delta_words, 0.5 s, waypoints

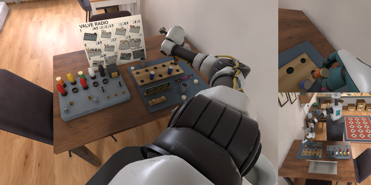R 251 554 679, 1 100 1, 77 -1 64, 23, tips 15 26 124, 24 63 126, 7 64 125, -10 40 60, -21 40 54. Base. Head -49 53. Camera 698, 2 81 59, 100 -2 0

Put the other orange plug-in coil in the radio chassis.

R left 117 up 26 near 39 ccw 20 close 15t503520494i498489496m500491496r500501497l500501497 B500500500 E500500
